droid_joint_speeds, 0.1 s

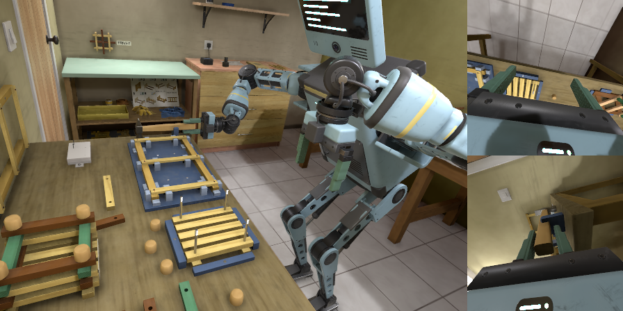R joints 118 68 -122 117 -40 -62 36, 603 -357 44, 100 -1 0, 0 0 -100, 36. L joints 145 57 -89 99 105 -106 45, 500 329 209, 0 0 -100, 0 100 0, 110. Torso joints 310. Base. Camera 921 743 505, -40 -79 -45, -91 40 11

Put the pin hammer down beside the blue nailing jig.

[-0.07, 0.30, -0.02, 0.31, -0.24, 0.06, -0.03, 0.68, 0.00, 0.00, 0.00, 0.00, 0.00, 0.00, 0.00, 0.00, 0.000, 0.000, 0.000, 0.00]
